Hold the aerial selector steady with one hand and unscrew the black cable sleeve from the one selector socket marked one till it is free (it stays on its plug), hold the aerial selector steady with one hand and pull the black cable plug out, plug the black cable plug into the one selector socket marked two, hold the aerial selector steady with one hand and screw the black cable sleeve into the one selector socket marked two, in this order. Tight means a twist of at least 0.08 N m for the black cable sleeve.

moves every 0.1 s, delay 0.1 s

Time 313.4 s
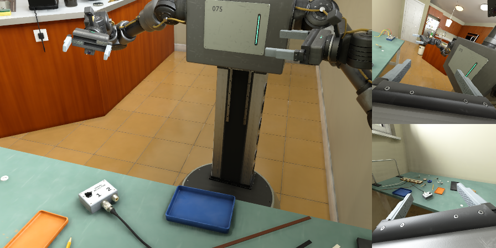C532 R420577484509507401404475490110e414602608 L555561460415507551550486585110e642611443

hold
B500500496
B500500486
B501500472
R499500501 B502500459
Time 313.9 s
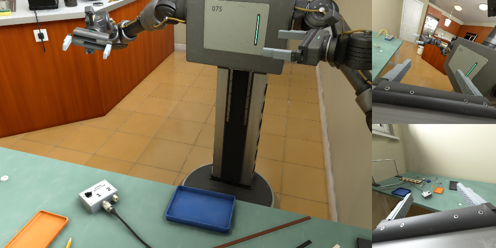C532 R419577486507507401404475491110e415602610 L553561459415507553552486584110e641611441

L498500500 B502500447
R499500501 B502500438
B502500431
R500500502 B502500427
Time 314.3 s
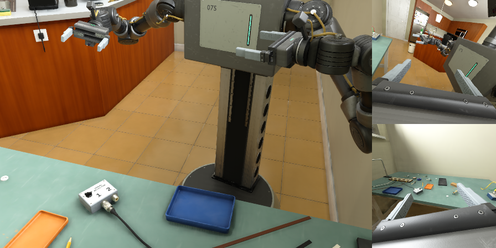C532 R408577509489507401404475509110e425602629 L536561459426507567566486574110e622611428

B503500425
B503500427
B502500432
B502500439
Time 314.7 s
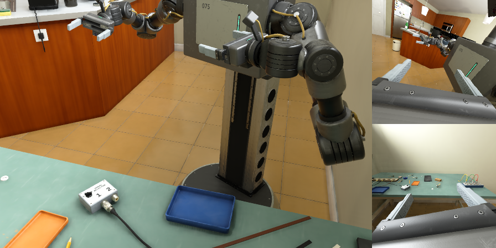C532 R402577541467507406408475530110e446602653 L515561463443507582581486557110e592611413

B502500449
B501500459
R500500498 B501500472
B501500486
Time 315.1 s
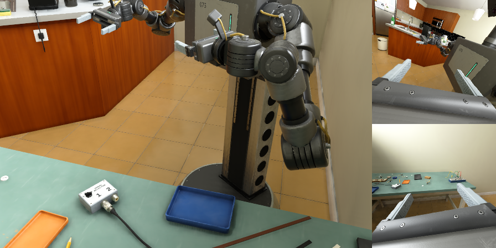C532 R402577562454507411413475543110e464602668 L503561469456507589588486545110e569611408

R500499498 L501500499 B504500498
B513500506
B527500511
B539501515
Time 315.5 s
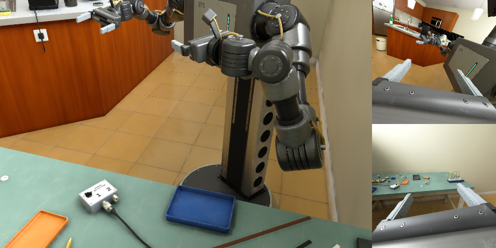C532 R400577560454507412413475543110e463602668 L501561467456507589588487545110e565611406

B548501519
B557501521
R500500498 L501500499 B560501521
B562501524
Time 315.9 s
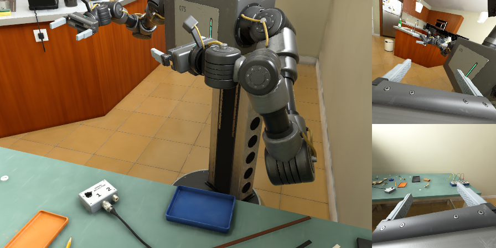C532 R381577537459507409411475538110e441602651 L487561450451507587586486550110e556611394

B560501523
B554501521
B546501518
R502499503 L502499502 B536501514
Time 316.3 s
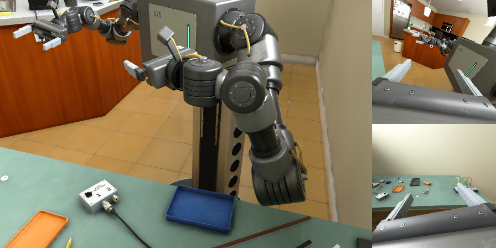C532 R362578510465507406409475532110e413602627 L474561430445507583582486555110e547611379

B524500508
B510500502
hold
hold
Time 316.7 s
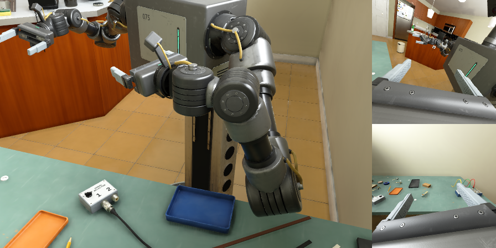C532 R356578501467507406408475530110e402602617 L469561424443507582581486557110e543611373

hold
hold
hold
hold
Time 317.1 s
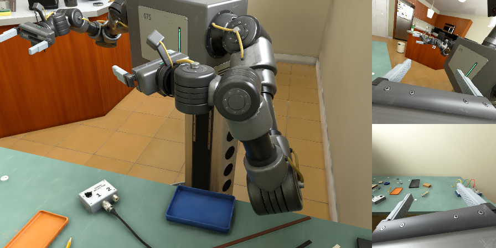C532 R356577502467507406408475530110e403602617 L470561424443507582581486557110e543611373

hold
R499505496499499497500 L500502498499500499500
R497510491497499494500 L498504496498500499495
R497516484495498491500 L498506494497500498500
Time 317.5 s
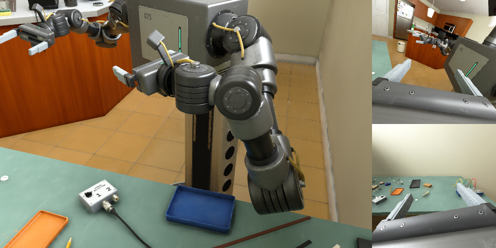C532 R356579501468507405407478530110e402602617 L470562424443508582581486557110e543610373

R498520477494496488500 L498507493496499497491e511487493
R501521469494494486500 L497509492495499497500e517482491
R506521462494492486500 L497511490494500497494e517481491
R510520457494491486500 L496513487494499496500e512482492
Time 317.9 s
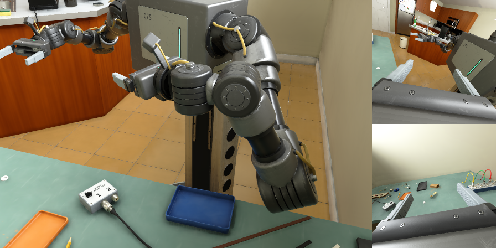C532 R356587489476504403403498524110e398607611 L469565421443516581580487559095e547605370

R514517454494490487500 L495515486493499495494e511478491
R518512454496489489500 L495516486492499494500e511475490
R522509454497488491500 L496516485491499494494e511473490
R525506456498488492500 L496517485491499495500e509473491
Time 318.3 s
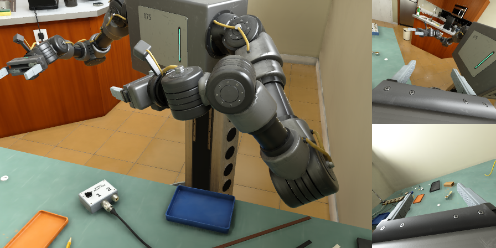C532 R363594470491500400402517509110e389616596 L467572415444529578578487561083e552596366

R528504457499487493500 L495517485491499495493e507476493
R530501459499487494500 L495517486492499494500e503477493
R533500459500487495500 L495517486492499494494e502478494
R536500462501487496500 L496517485491499495500e500478494
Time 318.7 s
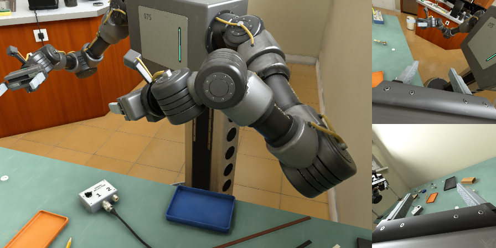C532 R373595453507498400404526492110e383623578 L465578409446541574577488563076e555585363

R538499464501486497500 L496518486491499495494e498481495
R540499466502485499500 L496518486491499494500e495482495
R541499468503485500500 L495517486491499494494e495482496
R544500471504484501500 L495518486491499495500e494484496
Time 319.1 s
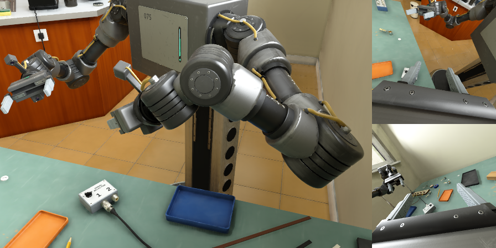C532 R390595437527499404409530474110e378625558 L463586403449554567575490565064e554577360

R545503474506483503500 L495518487491499495493e493487497
R543505478507483505500 L496518487492499494500e493485497
R540507482507484506500 L496519487492499494494e493484497
R536510486508485508500 L495520488491498495500e491486496
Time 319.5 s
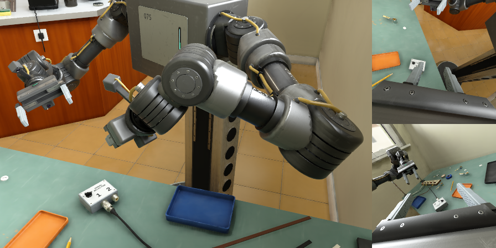C532 R409596426550508413416530455110e374623539 L461594397454566559574492567051e551570359

R530513489508486510500 L495519489491499495495e490490498
R524515491508487511500 L495520488491499494500e489489499
R518516492509488512500 L495521488491499494500e488487498
R513516492509489513500 L495522489491499495500e488489497
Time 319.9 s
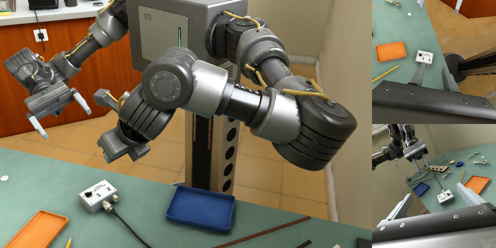C532 R422602421564525428424525440110e370615524 L459603392459577549572494569040e547565358

R510517492509490514500 L495523490491499495500e488491499
R507517492509492515500 L495524491492499495500e486493498
R505518491509493516500e493465471 L494525491492499495500e484492499
R504518489509495516500e493462471 L495525493492499495500e485493499
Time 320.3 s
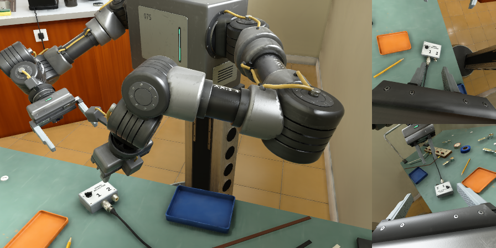C532 R427609417567547442429518432110e368604510 L457613387465585539571497571040e541561357

R504518488509496517500e496460469 L495523496493499496500e485495500
R505519487508497517500e502464468 L496520498495499497500e488499500
R506520486507498517500e507466467 L496518499496499498500
R507521487506499515500e511474469 L498515500
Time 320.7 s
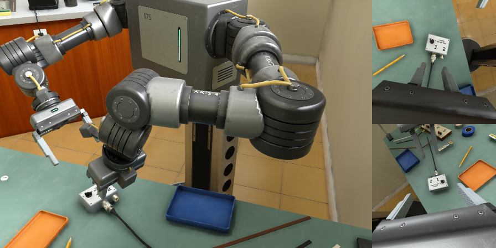C532 R429619411554571455430508429110e367588496 L454624385471591529570499572040e535559357

R507521488505499513500e514485473 L498512501499500499500
R506519492503500509500 L498508501
R504515495502500506500 L498505501499500500500
R502508498
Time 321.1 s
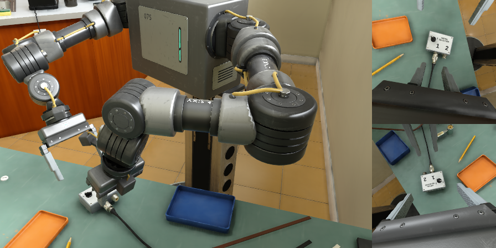C532 R432628407542582460430500428110e372581486 L453629385472592527570500572040e533561357

R500502500 L500500501
hold
hold
R501503500 L500502501499500501500
R503507499 L499504502498500502495
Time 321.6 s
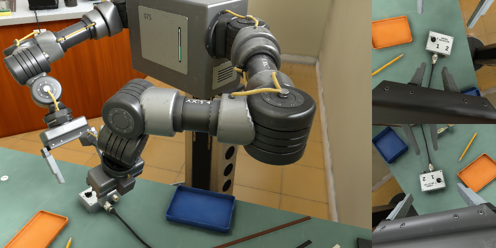C532 R432629406540583461430500428110e373581484 L453629385472592527570500572040e533562357

R506512497 L499506504496500504500
R508517496500500500493 L499508505494500506493
R509521494 L498510506492500507500
R509523493500501500488 L498512508492500508497
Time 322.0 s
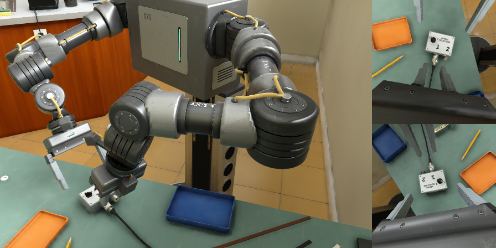C532 R434634405540583461430500428110e375585483 L453632386466592521569509572031e535564357

R509519493 L498511507493500508500
R507514494 L499509506494500507500
R505511496 L499506505495500505500
R504507497 L499504504496500503500
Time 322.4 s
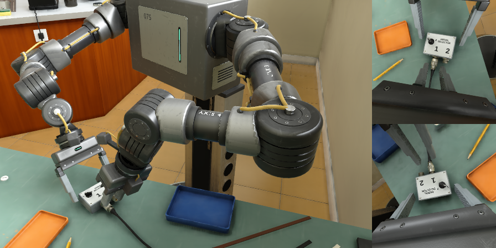C532 R438642402540583461430500429098e379589481 L452636389458590512568523570028e537569357

R502503498
R500501499500500500497 L500500501500500500497
R500500500 L500500500500500500497
R500499501500500500467
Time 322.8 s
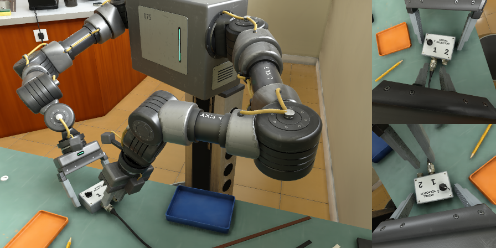C532 R439644401540583460430500429098e380591481 L451638390454589508567528569028e537570357

hold
R500500500
hold
hold
hold
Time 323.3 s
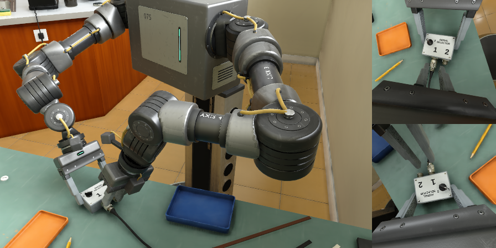C532 R439644401540583460430500429079e380591481 L451638390454588508567528569025e537570357

R500501500 L498505500
R500503500 L496511500
L495515499
L496515497
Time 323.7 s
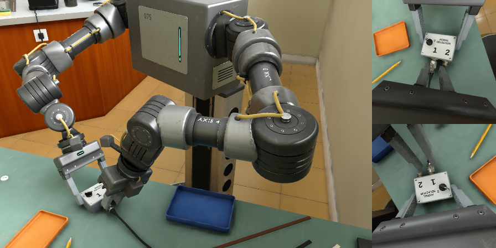C532 R439644401540583460430500429079e380591481 L450641390454589508567528569025e537572358

L498511498500501500500
L498504499
hold
hold
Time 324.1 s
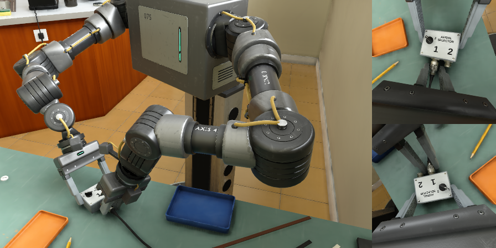C532 R439644401540583460430500429079e380591481 L449645390454589508567528568025e536574358

L500500500500500500482
hold
hold
hold
R500503500500500500500
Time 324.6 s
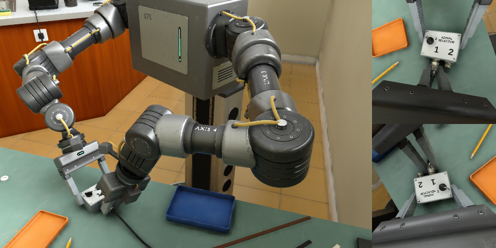C532 R439644401540583460430500429079e380591481 L449644389454588508567529568017e536574358

hold
L500501500501500500500
L501501501504500496500
L501501501508500492500
L501501501510500490500
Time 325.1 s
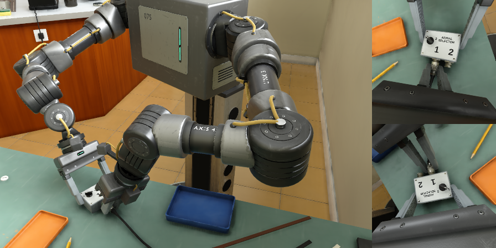C532 R439644401540583461430500428079e380591481 L449644390457590512568524569017e535574358

L501501501512500488500
L501501501512500487500
L501501501512500487500
L501501500512500487500
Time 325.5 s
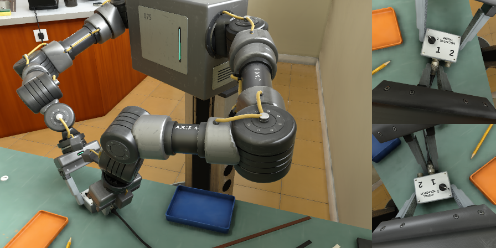C532 R439644401540583461430500428079e380591481 L450644390473592528570499571017e528572358

L501501501512500488500e475494502
L500501501510500489500e477490503
L500500501508500491510
L500500500505500495507e489494502
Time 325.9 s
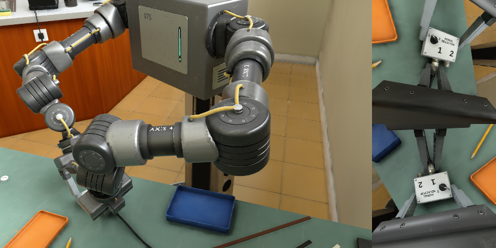C532 R439644401540583461430500428079e380591481 L450644390488589544568475569017e519569359

hold
hold
L499500499499500501500
L498495498496500504500
